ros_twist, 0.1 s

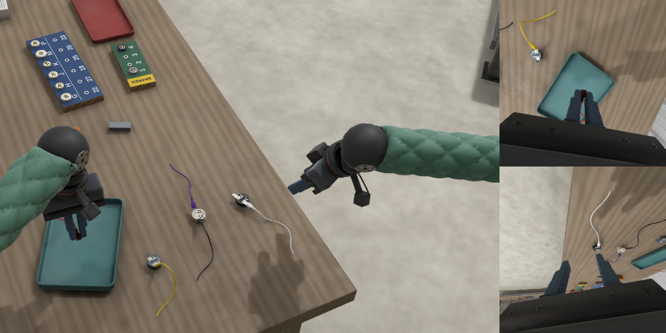R 714 -103 124, 43 32 -85, -59 81 0, 48. L 699 355 120, -7 -1 -100, -10 100 0, 9. Camera -223 392 1347, 61 -25 -75, -29 -95 7

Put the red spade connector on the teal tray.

right_twist: {linear: {x: 0.000, y: 0.000, z: 0.000}, angular: {x: 0.00, y: 0.00, z: 0.00}}
right_gripper: {position: 0.048}
left_twist: {linear: {x: -0.004, y: -0.009, z: -0.058}, angular: {x: 0.05, y: -0.03, z: 0.00}}
left_gripper: {position: 0.000}
